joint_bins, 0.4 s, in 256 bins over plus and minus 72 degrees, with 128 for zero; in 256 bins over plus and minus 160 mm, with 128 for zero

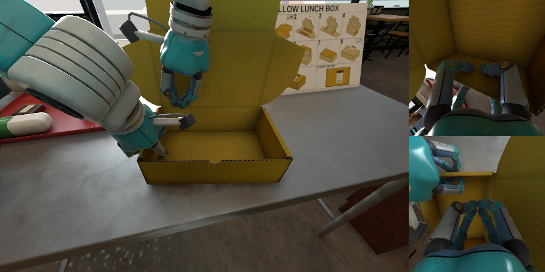R joints 78 18 -75 83 -105 71 -55, 455 53 126, 11 24 -97, 72 -69 -9, 7, tips 0 -8 124, 10 0 124, 0 12 123, -9 0 124. L joints 76 36 -101 117 -143 75 -22, 409 115 48, 48 1 -88, -61 -72 -34, 12, tips 0 15 117, 17 0 118, 0 -10 115, -10 0 114. Torso joints 491. Base. Head 0 42. Camera 160 0 291, 74 0 -67, 0 -100 0

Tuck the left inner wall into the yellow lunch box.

132 108 125 102 129 129 122 0 128 131 128 125 128 128 128 123 127 130 128 128 128 128 128 128 128 128 128 1 128 128 128 128 128 128 128 128 128 128 128 128 128 128 128 128 128 128
